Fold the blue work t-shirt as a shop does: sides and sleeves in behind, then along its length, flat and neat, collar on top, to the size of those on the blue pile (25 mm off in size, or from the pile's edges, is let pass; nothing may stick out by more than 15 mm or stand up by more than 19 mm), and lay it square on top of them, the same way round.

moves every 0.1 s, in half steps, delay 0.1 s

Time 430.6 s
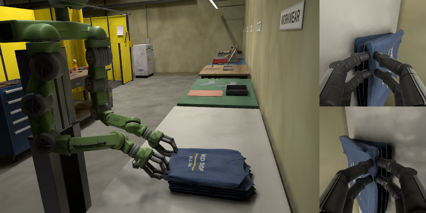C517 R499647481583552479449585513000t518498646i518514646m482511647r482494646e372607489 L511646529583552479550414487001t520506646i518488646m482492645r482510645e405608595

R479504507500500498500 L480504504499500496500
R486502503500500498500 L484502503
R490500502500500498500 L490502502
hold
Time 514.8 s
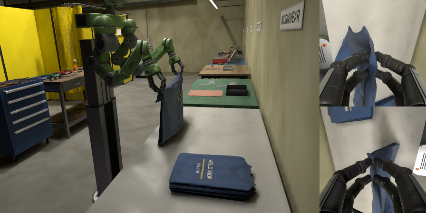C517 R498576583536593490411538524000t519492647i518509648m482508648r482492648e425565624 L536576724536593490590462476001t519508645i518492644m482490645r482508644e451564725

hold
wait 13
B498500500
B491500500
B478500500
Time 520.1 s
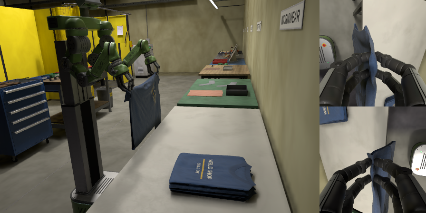C517 R451576596536593490411538524000t519492647i518509648m482508648r482492648e377565637 L488577738536593490590462477001t519508645i518492644m482490645r482508644e403564738

hold
hold
hold
hold
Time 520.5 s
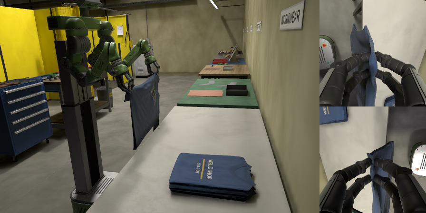C517 R451576596536593490411538524000t519492647i518509648m482508648r482492648e377565637 L488577738536593490590462477001t519508645i518492644m482490645r482508644e403564738

hold
hold
hold
hold
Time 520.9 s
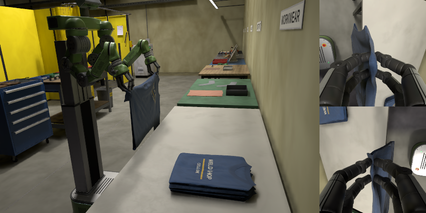C517 R451576596536593490411538524000t519492647i518509648m482508648r482492648e377565637 L488577738536593490590462477001t519508645i518492644m482490645r482508644e403564738

hold
hold
hold
hold
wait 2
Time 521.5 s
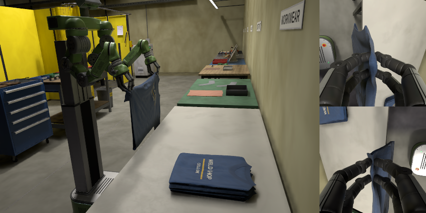C517 R451576596536593490411538524000t519492647i518509648m482508648r482492648e377565637 L488577738536593490590462477001t519508645i518492644m482490645r482508644e403564738

hold
hold
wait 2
R498504500 L498504500
R498514500e500514500 L498514500e500514500
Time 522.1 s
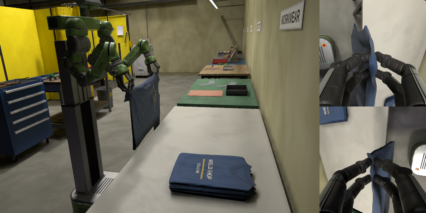C517 R451576596536593490411538524000t519492647i518509648m482508648r482492648e377565637 L488577738536593490590462477001t519508645i518492644m482490645r482508644e403564738

R496524501e500526500 L498524500e500526500
R496532501e500536500 L498532500e500536500
R498542500e500542500 L498542500e498542500
R498550500e498548500 L496552501e498550500
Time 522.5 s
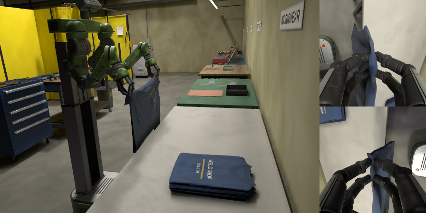C517 R451583596536593490411538524000t519492647i518509648m482508648r482492648e377570637 L488583738536593490590462477001t519508645i518492644m482490645r482508644e403569738

R498550500e498548500 L496550501e498550500
R498542500e500544500 L498542502e500544500
R496540501e500542500 L498538502e500540500
R496540501e500542500 L498540500e500542500
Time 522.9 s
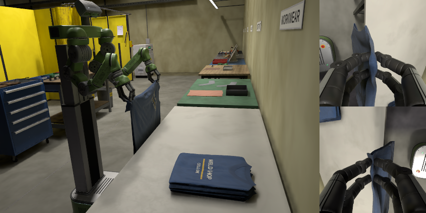C517 R451593596536593490411538524000t519492647i518509648m482508648r482492648e377580637 L488593738536593490590462477001t519508645i518492644m482490645r482508644e403579738

R498542500e500544500 L496542501e500544500
R498544500e500544500 L496542501e500544500
R498540500e500542500 L498540500e500542500
R498540500e500542500 L498540500e500542500
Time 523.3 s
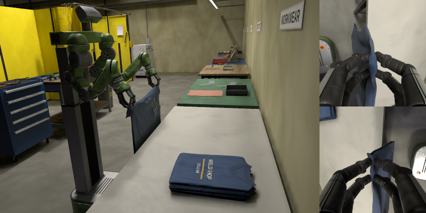C517 R451603596536593490411538524000t519492647i518509648m482508648r482492648e377589637 L488603738536593490590462477001t519508645i518492644m482490645r482508644e403588738

R498542500e500544500 L498542500e500544500
R496544501e500544500 L498542500e500544500
R496538499e500542500 L498538500e502542500
R498538498e502540500 L498538500e500540500
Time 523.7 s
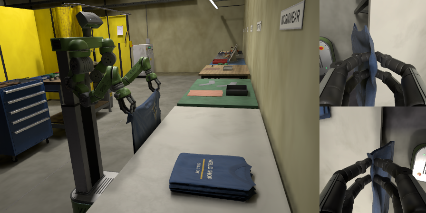C517 R451612596536593490411538524000t519492647i518509648m482508648r482492648e377598637 L488612738536593490590462477001t519508645i518492644m482490645r482508644e403597738

R498538500e500540500 L498540500e500540500
R498538502e500540500 L496538501e500540500
R498538500e500540500 L497538503e500540500
R498538500e500540500 L498538502e500540500
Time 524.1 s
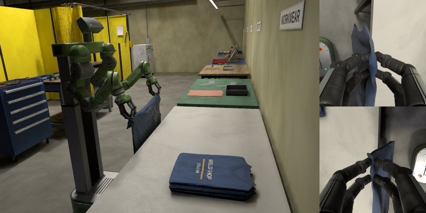C517 R451620596536593490411538524000t519492647i518509648m482508648r482492648e377607637 L488620738536593490590462477001t519508645i518492644m482490645r482508644e403606738

R498538500e500540500 L498538500e500538500
R498538500e500540500 L498538500e500538500
R498534500e500536500 L498534500e500536500
R496526501e502530500 L498526500e504532501
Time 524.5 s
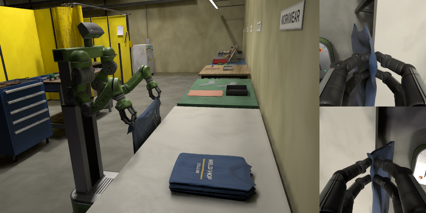C517 R451628596536593490411538524000t519492647i518509648m482508648r482492648e377615637 L488629738536593490590462477001t519508645i518492644m482490645r482508644e403614738

R496514501e503522497 L498514500e504522501
R498506500e502508500
Re502500498 Le500502500
hold
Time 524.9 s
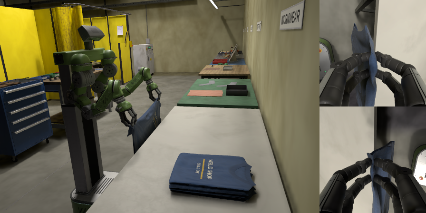C517 R451631596536593490411538524000t519492647i518509648m482508648r482492648e377620637 L488631738536593490590462477001t519508645i518492644m482490645r482508644e404619738

hold
hold
hold
Le506508501
Le511516502
